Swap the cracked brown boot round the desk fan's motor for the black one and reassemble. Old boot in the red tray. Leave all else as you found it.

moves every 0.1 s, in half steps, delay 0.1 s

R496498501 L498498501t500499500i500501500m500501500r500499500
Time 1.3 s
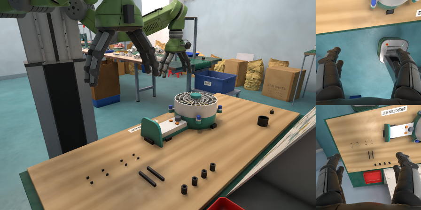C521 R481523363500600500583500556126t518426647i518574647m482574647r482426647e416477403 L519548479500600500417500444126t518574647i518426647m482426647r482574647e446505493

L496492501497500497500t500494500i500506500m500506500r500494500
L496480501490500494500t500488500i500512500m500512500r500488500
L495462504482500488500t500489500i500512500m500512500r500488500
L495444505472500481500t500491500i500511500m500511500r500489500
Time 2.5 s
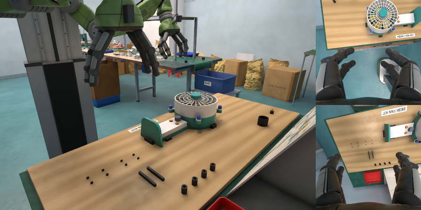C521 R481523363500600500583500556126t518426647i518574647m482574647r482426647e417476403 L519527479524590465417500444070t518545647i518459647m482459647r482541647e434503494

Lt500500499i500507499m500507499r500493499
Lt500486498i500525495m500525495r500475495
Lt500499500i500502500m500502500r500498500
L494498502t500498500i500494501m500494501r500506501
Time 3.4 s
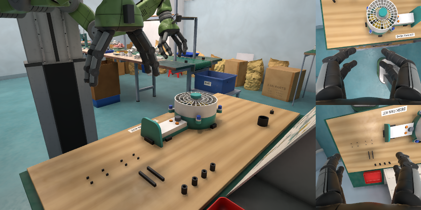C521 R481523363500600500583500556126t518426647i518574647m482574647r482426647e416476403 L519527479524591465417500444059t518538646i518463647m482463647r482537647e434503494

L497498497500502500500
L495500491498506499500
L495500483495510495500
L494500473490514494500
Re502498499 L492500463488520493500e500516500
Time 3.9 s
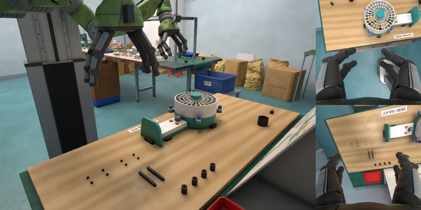C521 R481523363500600500583500556126t518426647i518574647m482574647r482426647e416476403 L518528476523589461414500449059t518538646i518463647m482463647r482537647e434504494

L489502455485524490500
L489498447482528488500
L485496440480532487500
L480496435477534484500
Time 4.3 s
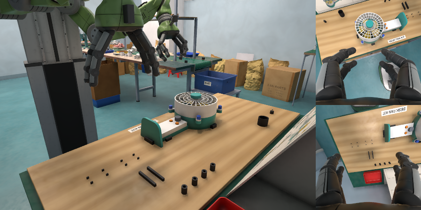C521 R481523363500600500583500556126t518426647i518574647m482574647r482426647e416476403 L517528465521582447406502466059t518538646i518463647m482463647r482537647e433507494

L476490430471536479500
L472484425468538476500
L468478424464540475500
L462472425461540472500
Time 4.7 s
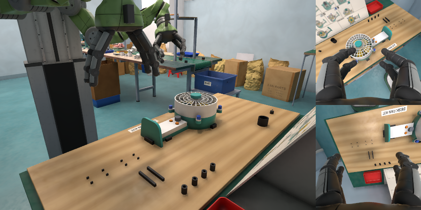C521 R481523363500600500583500556126t518426647i518574647m482574647r482426647e416476403 L512525448515566426401514492059t518538646i518463647m482463647r482537647e430511495

L458464427458538468500
L456456431453534466500
L453450438448530465500
L496498501500500500500
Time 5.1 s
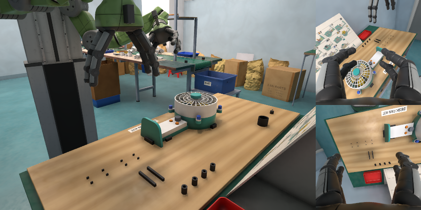C521 R481523363500600500583500556126t518426647i518574647m482574647r482426647e416476403 L503516431505536407408539510059t518538646i518463647m482463647r482538647e425515496

hold
hold
hold
L498498501
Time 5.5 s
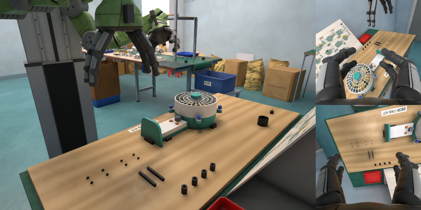C521 R481523363500600500583500556126t518426647i518574647m482574647r482426647e416476403 L504517433506540409407535510059t518538646i518462647m482462647r482538647e426514495

hold
hold
L499492496496498499500
L506482490491498498500
L513472486485496500500
